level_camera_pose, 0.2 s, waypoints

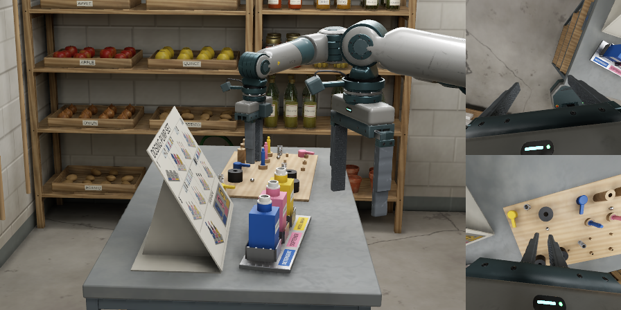R 60 595 2077, 0 100 -1, 53 1 85, 24. L 214 424 1251, 0 100 0, -36 0 93, 128. Base. Camera 679, 0 27 96, 100 0 0
R515649769500600499553501585024 L554606563500600500464500593128 B500500500

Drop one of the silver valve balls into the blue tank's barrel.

R514654774500600500552500586024
